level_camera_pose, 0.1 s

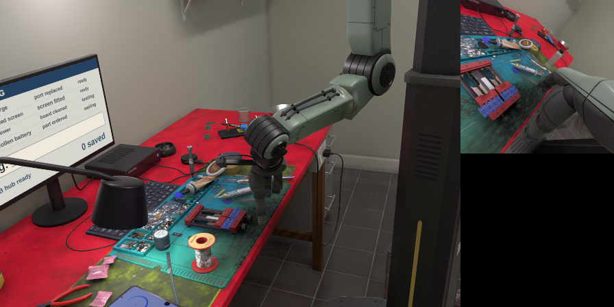R 40 535 906, 0 100 1, 9 -1 100, 112, tips 20 -7 149, 31 123 150, 8 124 150, -13 48 80. Base. Camera 1335, -3 40 92, 100 8 0
R510634476500600501509499600112t500500500i500500500m500500500r500500500 B500500500

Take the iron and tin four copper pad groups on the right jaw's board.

R509632482499600501511499599095t499510500i500491500m500490500
